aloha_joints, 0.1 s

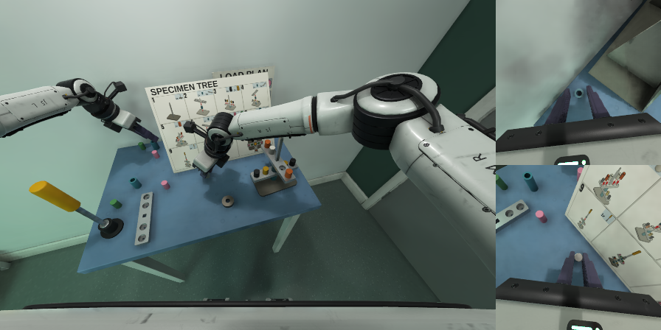R joints 93 -4 -114 71 -86 44 16, 518 151 830, 21 36 -91, 87 -50 0, 19. L joints 90 46 -107 51 -68 54 -26, 673 400 864, 38 -18 -91, -44 -90 0, 41. Torso joints 343. Base. Head 0 50. Camera 147 0 1308, 65 0 -76, 0 -100 0
[1.573, 0.797, -1.865, 0.893, -1.191, 0.942, -0.459, 0.32, 1.620, -0.067, -1.998, 1.238, -1.500, 0.762, 0.284, 0.15, 0.343, 0.000, 0.000, 0.000, -0.001, 0.870]

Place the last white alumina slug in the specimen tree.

[1.573, 0.797, -1.865, 0.893, -1.191, 0.942, -0.459, 0.32, 1.624, -0.066, -1.996, 1.240, -1.498, 0.765, 0.283, 0.10, 0.343, 0.000, 0.000, 0.000, -0.002, 0.869]
